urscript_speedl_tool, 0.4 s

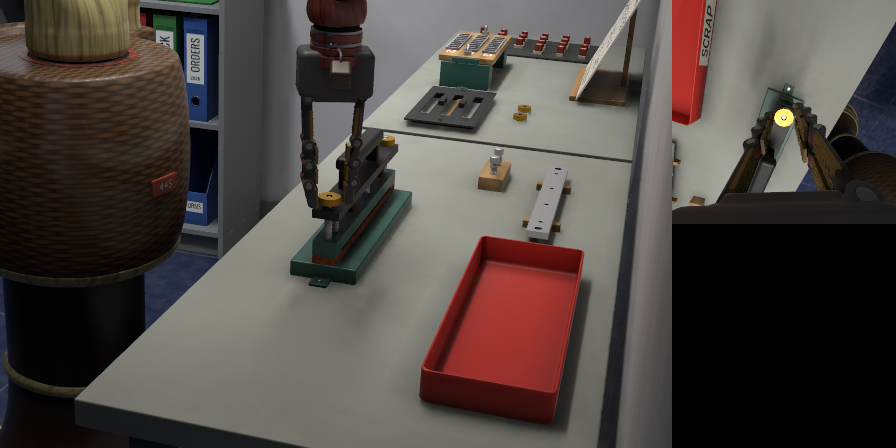R 13 450 1282, 0 100 -1, -99 0 -12, 33. Base. Camera 574, 2 36 93, 100 -5 0

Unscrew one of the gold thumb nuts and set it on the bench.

speedl(in_tool([-0.002, 0.000, 0.000, 0.00, 0.00, 1.64]), a=5)
rq_move(183)
set_base([0.000, 0.000, 0.000])
